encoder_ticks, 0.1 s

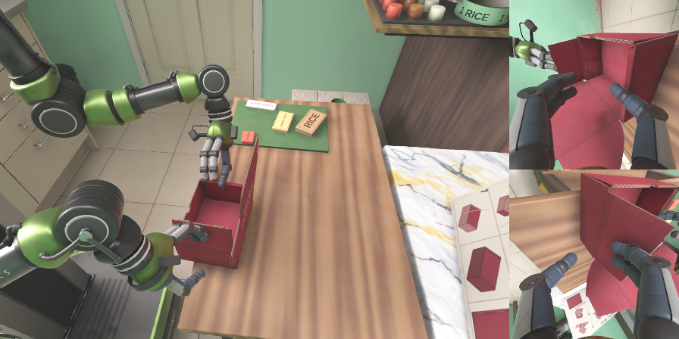R joints -28 -8 116 -21 -92 -57, 467 -28 117, 43 48 -77, -12 87 47, 50, tips 0 -34 146, 12 33 147, -12 33 146. L joints 18 2 97 27 -97 -113, 473 170 114, 0 -90 -43, 25 42 -87, 48, tips 0 32 145, 12 -33 147, -12 -33 147. Torso joints 606. Base. Camera 599 -277 663, -5 66 -75, 100 7 -1
1734,1956,3371,1808,1006,1396,50,0,-34,146,12,33,147,-12,33,146,2252,2071,3154,2354,946,763,48,0,32,145,12,-33,147,-12,-33,147,606,0,0,2048

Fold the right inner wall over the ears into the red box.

1660,1996,3312,1720,946,1461,50,0,-34,146,12,33,146,-12,33,147,2253,2073,3126,2361,957,757,83,0,66,143,12,-33,147,-12,-33,146,604,0,0,2048
